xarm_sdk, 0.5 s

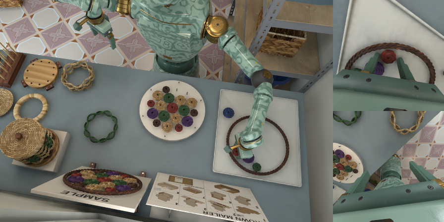R 397 -210 281, 1 0 -100, -33 -95 0, 110. L 583 527 19, 0 0 -100, -89 -46 0, 51. Base. Camera 965 332 1140, -37 -16 -92, -37 93 -1
right.set_servo_cartesian([396.8, -209.6, 280.7, -179.8, -0.3, -19.1])
right.set_gripper_position(850)
left.set_servo_cartesian([582.6, 526.7, 19.0, -179.7, 0.1, -62.8])
left.set_gripper_position(393)
base.move(0.0, 0.0, 0.0)

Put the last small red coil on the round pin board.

right.set_servo_cartesian([396.9, -209.7, 280.6, -179.8, -0.3, -19.1])
left.set_servo_cartesian([582.8, 526.4, 24.5, -179.7, 0.0, -62.8])
left.set_gripper_position(239)
base.move(-0.1, 0.0, 0.0)
